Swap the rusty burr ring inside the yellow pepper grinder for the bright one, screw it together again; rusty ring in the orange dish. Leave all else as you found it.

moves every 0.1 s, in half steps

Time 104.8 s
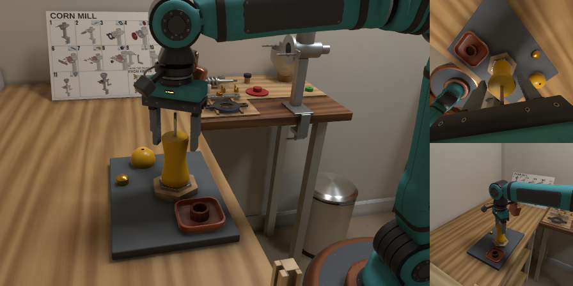C527 R485584409500600500404500528066

R502498501500372500500
R502498501500368500500
R502496501498368500500
R502496500498368500500
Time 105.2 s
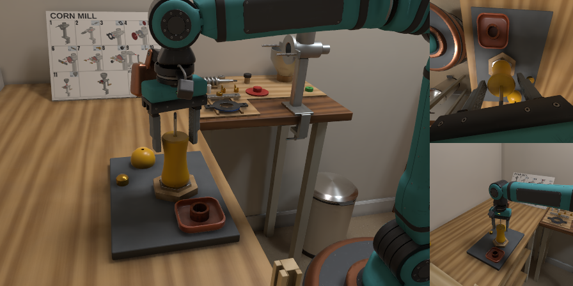C527 R485584409501600500419501441066

R502498500499368502500
R502498500500368502500
R502498501500370502500
R502496501500370500500
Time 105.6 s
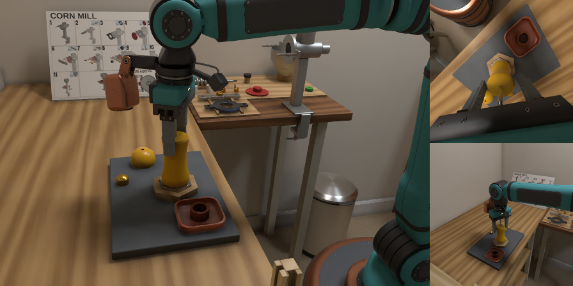C527 R485584409500600500479500402066

R502498501500368500500
R502498500500368500500
R502498500500368500500
R502498500500370500500
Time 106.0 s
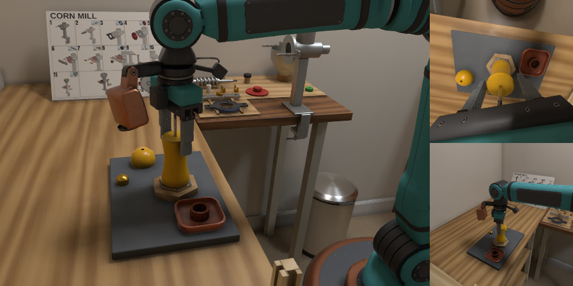C527 R485584409500600501566501425066

R502498501500368500500
R502498501500368498500
R502496501500368498500
R500496500500368498500
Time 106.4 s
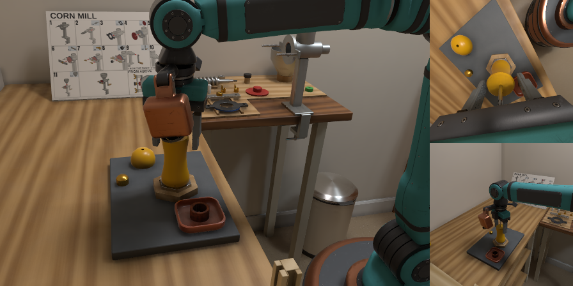C527 R485584409500600500599500488066

R502498500500368500500
R502498500500372500500
R502498501500384500500
R502498501500404500500
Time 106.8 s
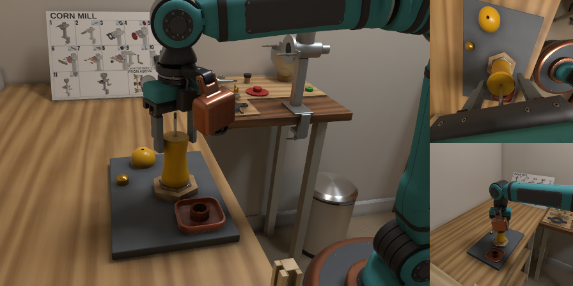C527 R485584409500600500572500569066

R502498501500438500500
R502498500
hold
R500498500500500500475
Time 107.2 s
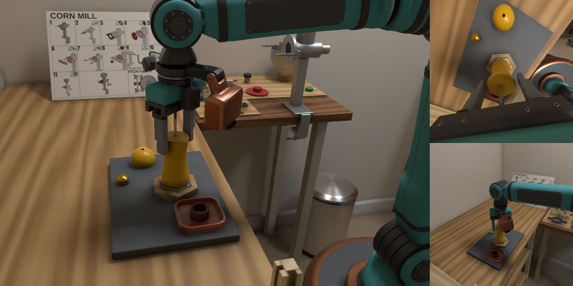C527 R485584409500600500558500582066

hold
hold
hold
hold
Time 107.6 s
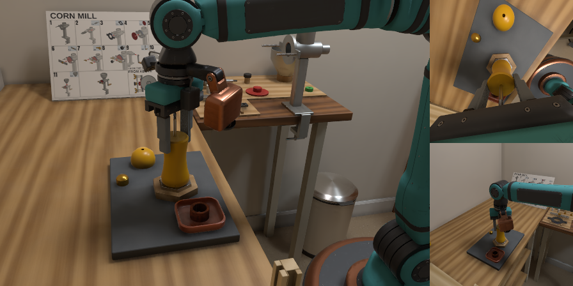C527 R485584409500600500558500582050

hold
R502498501500532500500
R502498501500564500500
R502498501500600500500
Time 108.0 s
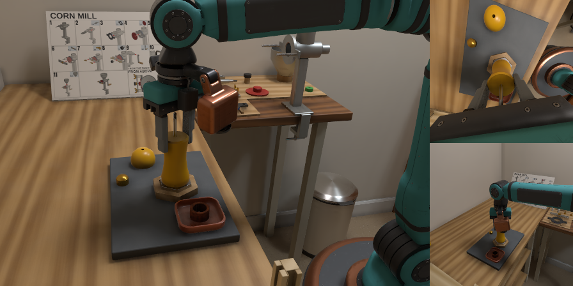C527 R485584409500600500571500570050

R502498500500618500500
R502498500500628498500
R502498501500630498500
R502498501500630500500
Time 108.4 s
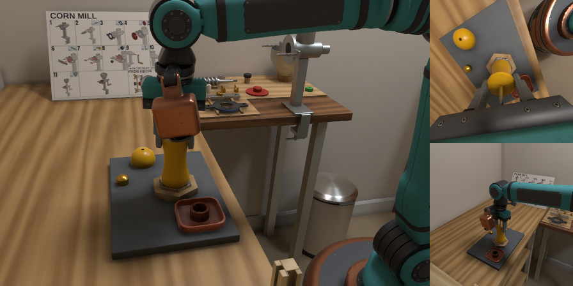C527 R485584409500600500600500501050

R504498501500632500500
R504498501500632500500
R504498501500632500500
R504498501500632500500
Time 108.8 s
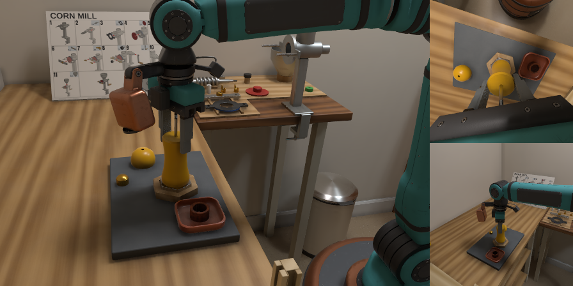C527 R485584410500600500561500420050

R504498499500632500500
R502498500500632500500
R502498500500632500500
R502498500500632500500
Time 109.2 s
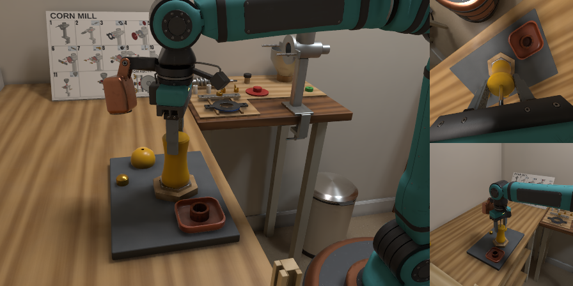C527 R485584410500600500492500400050

R502498500500632500500
R502498500500632500500
R502498500500632500500
R502498500500630500500
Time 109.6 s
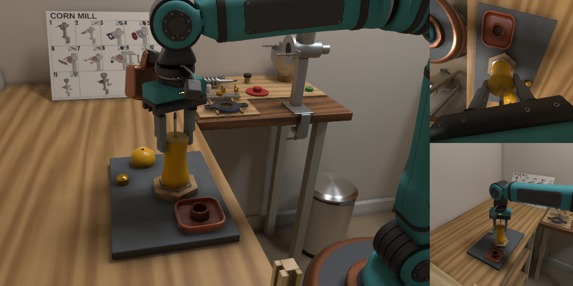C527 R485584409500600500415500447050

R502498501500632500500
R504498501500632500500
R504496501500632498500
R504496501500620498500
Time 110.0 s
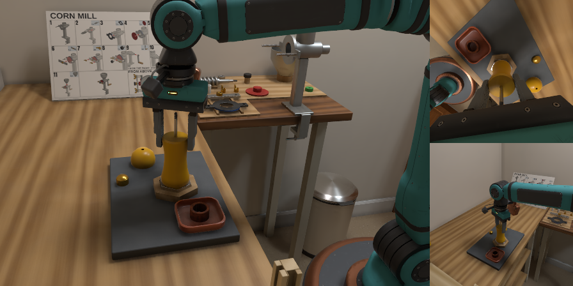C527 R485584409500600500403500524051

R502498501500602498500
R502498500502566500500
R502498500
hold
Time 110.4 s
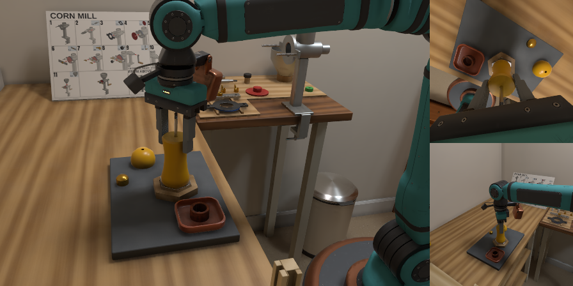C527 R485584409500600500418500558050

hold
hold
R502498500498500500516
hold
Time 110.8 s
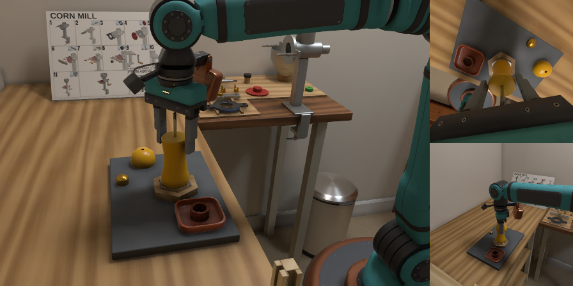C527 R485584409500600500418500558066

hold
hold
hold
hold
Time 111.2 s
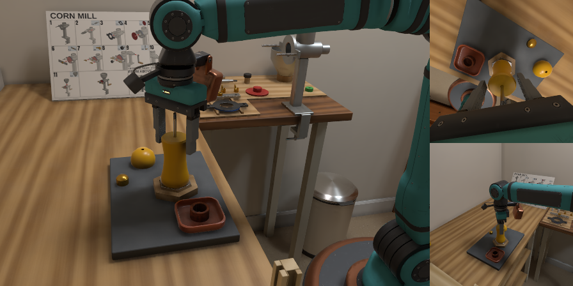C527 R485584409500600500418500558066

R502474501
R502448501
R502412501500498502500
R499398506501492504500
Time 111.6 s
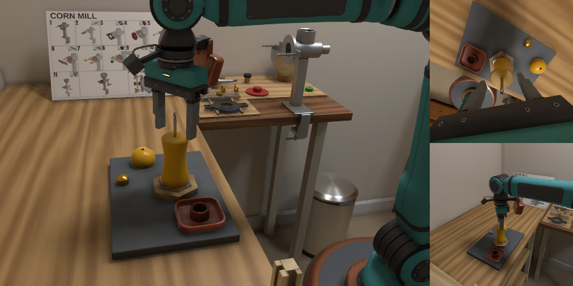C527 R485574410499600500418500557066

R491422523501462512500
R483466539503432520500
R478510546505408528500
R478536544510402533510
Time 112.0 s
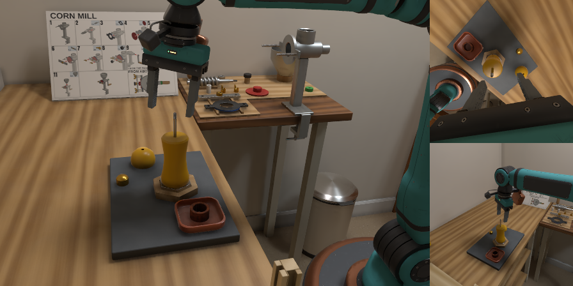C527 R482569416487599498403488519066

R479550540517400535500
R480554538523402536500
R480554538529404534500
R481554540533406535500
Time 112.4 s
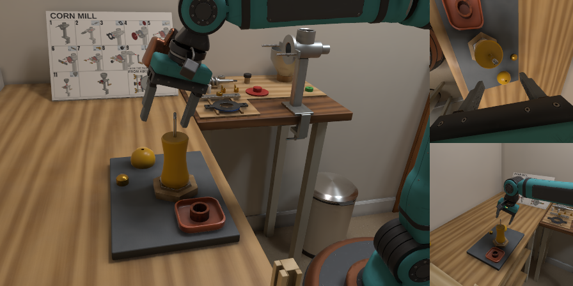C527 R477578423468595498415470457076

R480556538537406536500
R480556538543408535500
R480556538550412536500
R482556537553416535500
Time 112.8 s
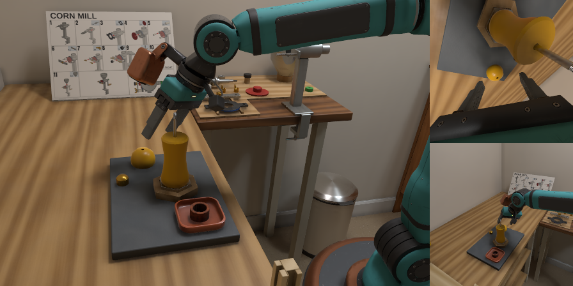C527 R473589429449586498460475412076

R486548534550428529500
R488540529545440524500
R492528520535458518500
R495518514524474513500
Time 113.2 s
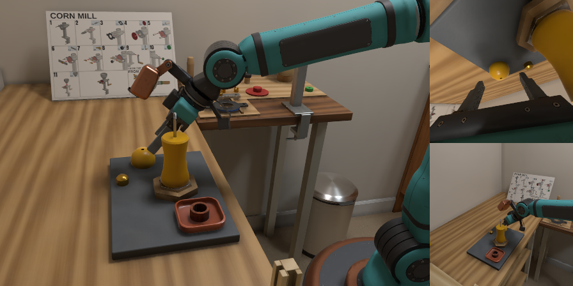C527 R471596434437578500496497400076

R499508506512488507500
hold
hold
R502496500500500500500
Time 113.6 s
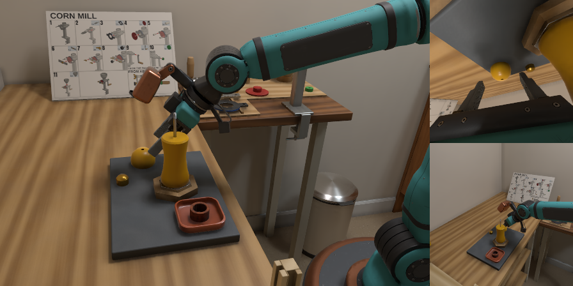C527 R471597435436576500500500400076

hold
hold
hold
R488514501
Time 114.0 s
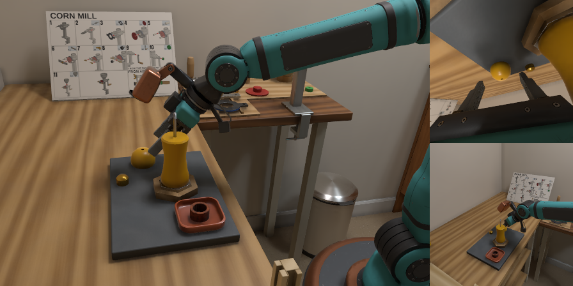C527 R471596435436576500500500400076

R473530500
R461544501
R461544501
R469534501
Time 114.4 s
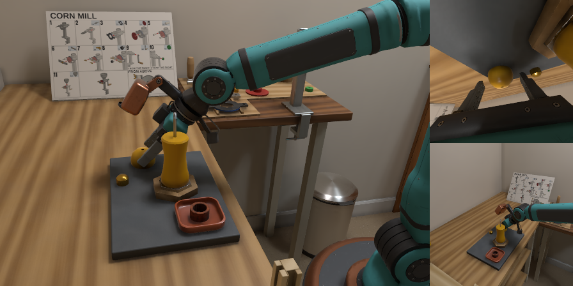C527 R465603435436577500500500400076

R480522501
hold
R498502500
hold
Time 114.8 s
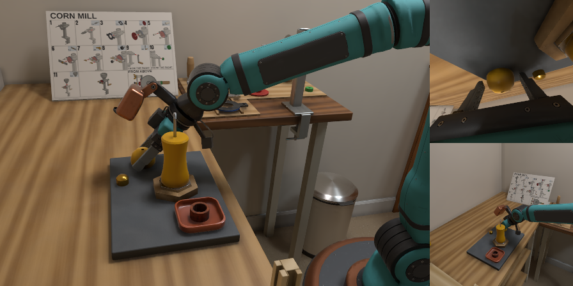C527 R462606435436577500500500400076

R502498500500498500468
hold
hold
hold
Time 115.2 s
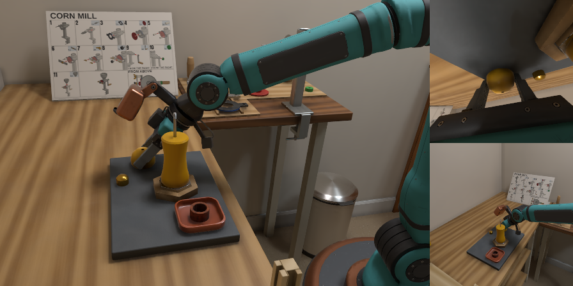C527 R462606435436577500501500400054

hold
hold
R502476500
R504452499
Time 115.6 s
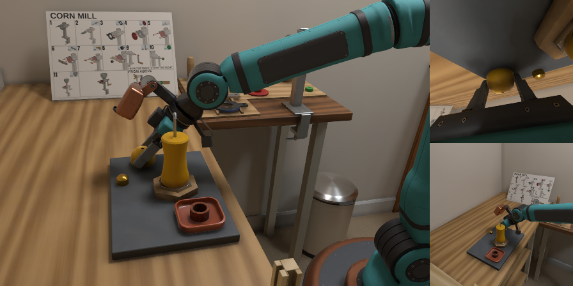C527 R462605435436577500501500400054

R507418494500498500500
R512396489500496500500
R514380482500494500500
R518374479500492500500
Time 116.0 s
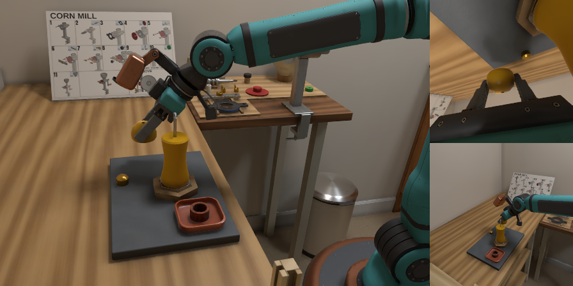C527 R464586433436577498503500400054

R519376475500490500500
R524378470500490500500
R535388457498488500500
R548404443498488500500
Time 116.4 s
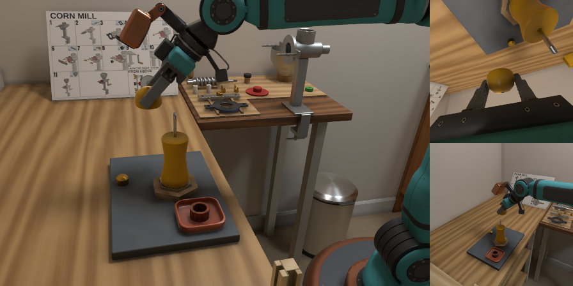C527 R469565427436577494510500400054

R561440428500490500500
R567472418500492500500
R559494427500492500500
R546500444
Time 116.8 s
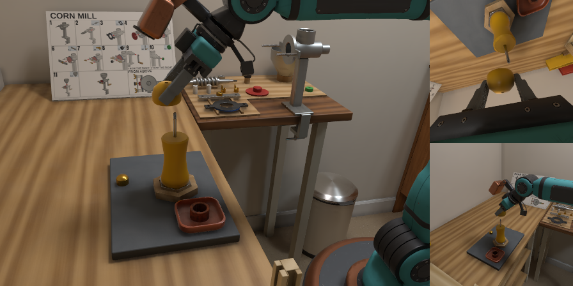C527 R479560413437577491515500401054

R531502464
R522502478498498500500
R512500489
R505498497500498500500
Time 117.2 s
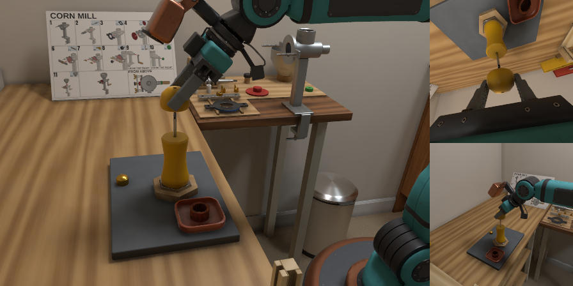C527 R483561409437577489516500401054

hold
hold
hold
hold
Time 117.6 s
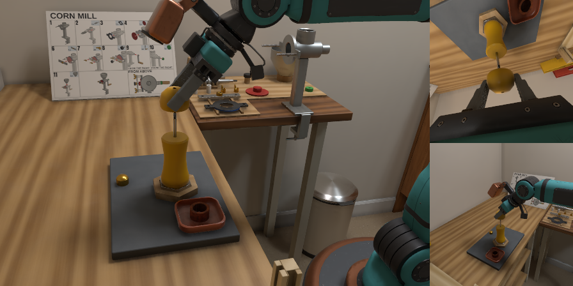C527 R483561409437577489517500401054

hold
R502508500
R502520500
R502528500
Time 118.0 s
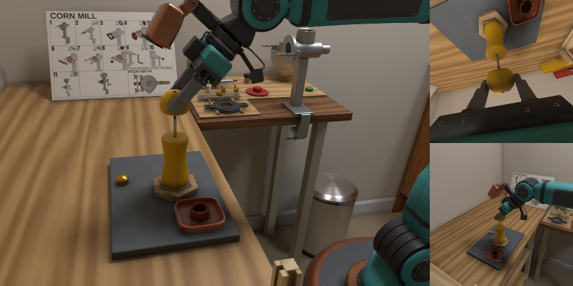C527 R482563409437577489517500401054

R502532501
R504540501
R502548500
R502546500
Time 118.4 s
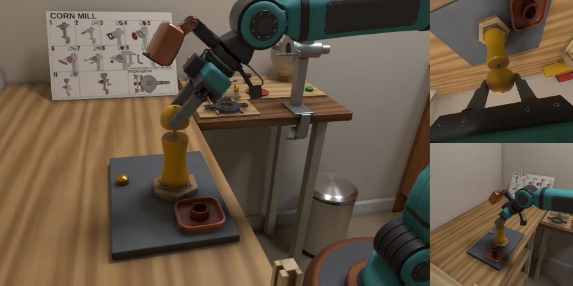C527 R483571409437577489517500401054

R502534500
R502524501
R502516501
hold
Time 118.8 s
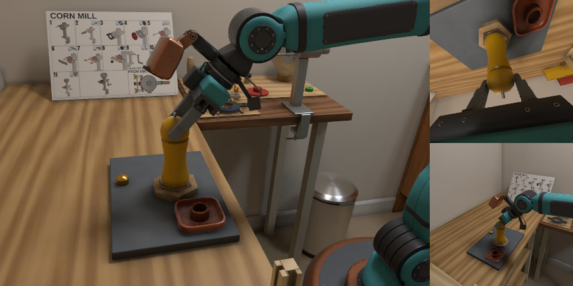C527 R483576409437577489517500401054

R502502500
hold
hold
R502500500498500500514
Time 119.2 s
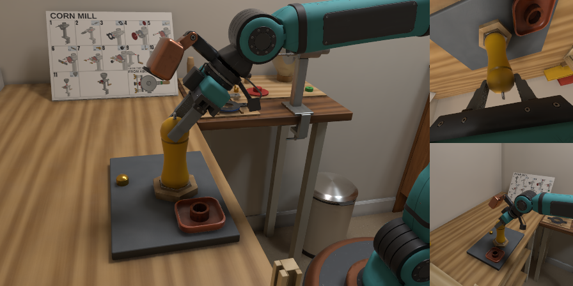C527 R483576409437577489517500401054

hold
hold
hold
hold
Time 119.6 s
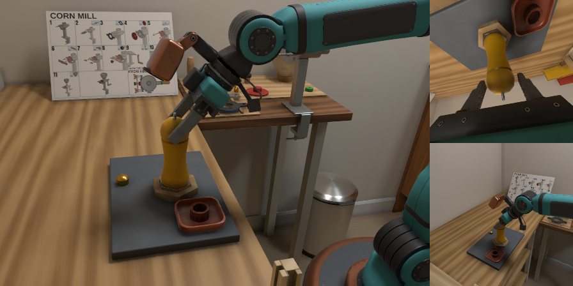C527 R483576409437577489517499401068

hold
R517480504502500501500
R530460505502500500500
R527432510507494494500
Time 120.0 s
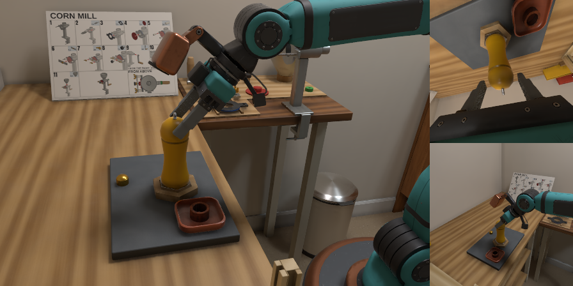C527 R486572410437577490517500401068

R503418512513486485500
R454430513521478475500
R412458511525470467500
R391504509526464463500
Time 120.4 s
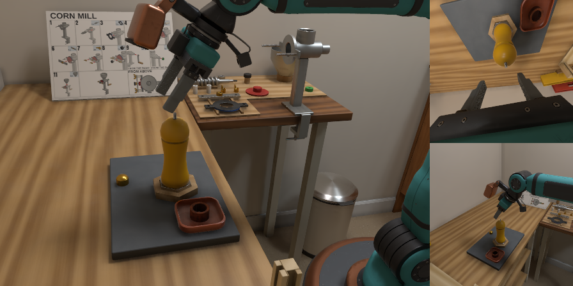C527 R476562412451587492532509406068

R393540509525460459500
R416576510525458459500
R438604508521458458476
R458620506517458461500
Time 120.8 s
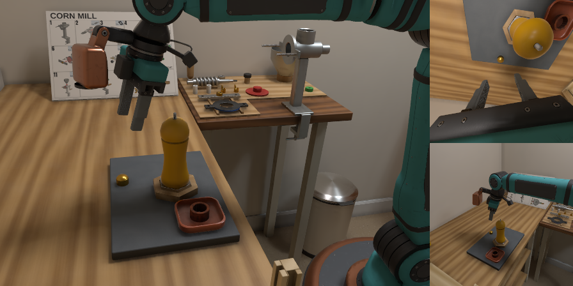C527 R462573413474596496555511417055

R472622505514462462500
R480604503509468469500
R486580501507476476500
R492550502503484485500
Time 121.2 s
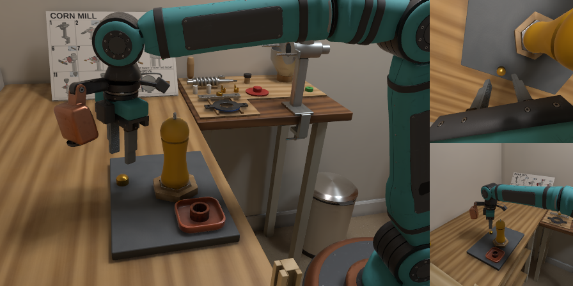C527 R457595414496600500574503433044

R496530501502490489500
hold
R500504500
hold
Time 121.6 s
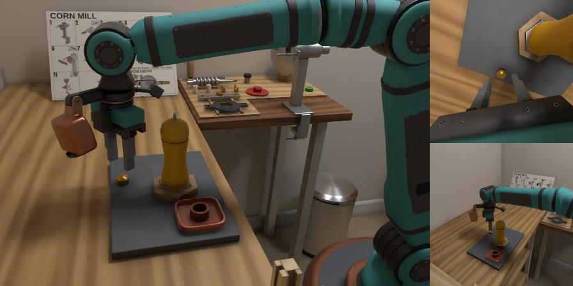C527 R457598414500600500576500435044

hold
hold
hold
hold
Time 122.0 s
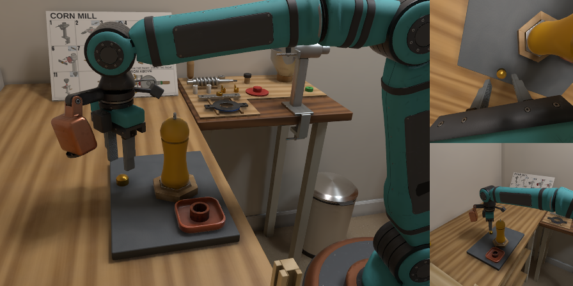C527 R457598414500600500576500435044

R502516500
R502534500500498500500
R502546500
R502542501
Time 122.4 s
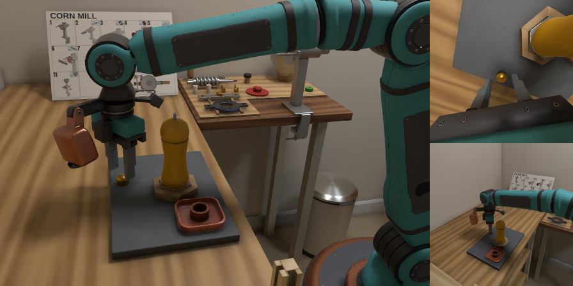C527 R457604414500600500576500435044

R502532501
R502522500
hold
R502504500
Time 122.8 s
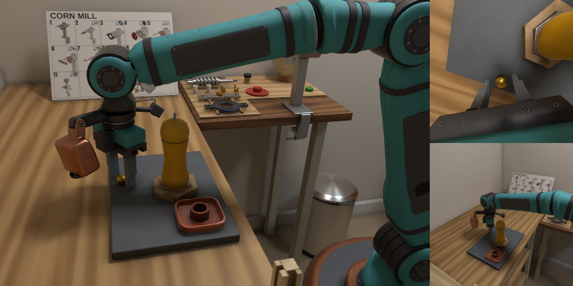C527 R457608414500600500576500435044

hold
R502498501500500500470
hold
hold
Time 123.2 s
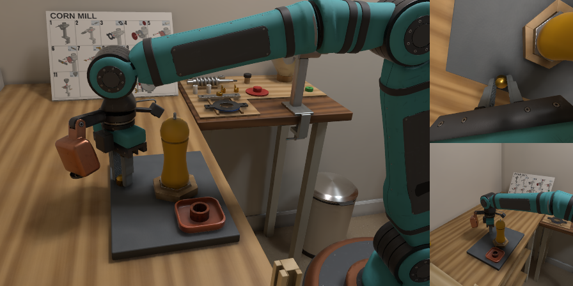C527 R457608414500600500576500435024

hold
hold
hold
R502474500500498500500
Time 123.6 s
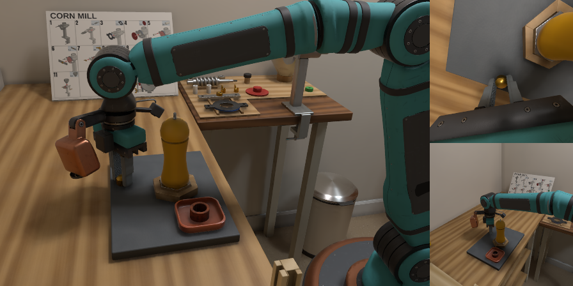C527 R457608414500600500576500435024

R502448500500490500500
R508414498500462502500
R514394499500430500500
R518382498500402500500
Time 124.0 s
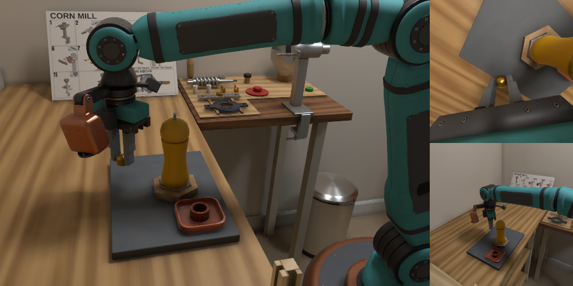C527 R458596414499600500588501453024

R520384497500388500500
R526392496500382500500
R534402496502382500500
R548414495502382500500
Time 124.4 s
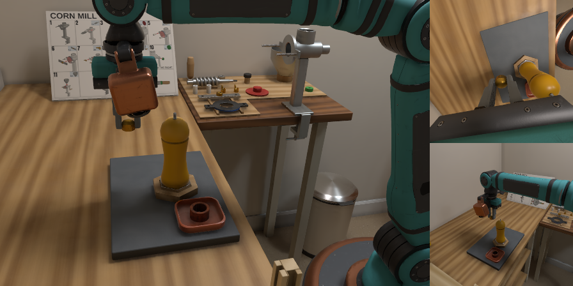C527 R463574413499600500595501532024

R560426492502382500500
R573440489502380500500
R582454489502384500500
R580470489500398498500
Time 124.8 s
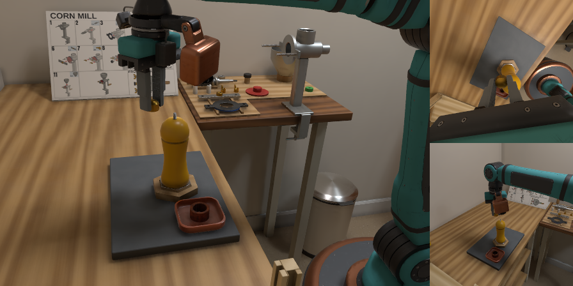C527 R474565411499600500556500583024

R569482490500418498500
R552490492500444498500
R534494494502464500500
R518494498500482500500
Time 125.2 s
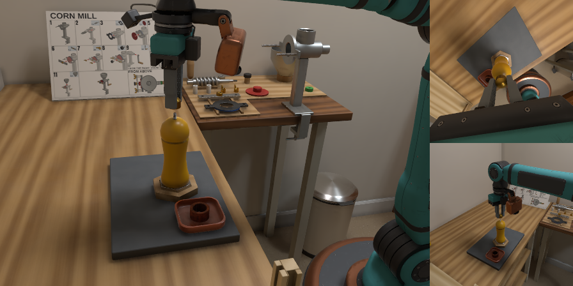C527 R485562410499600500516500599024

hold
hold
R502498501
hold
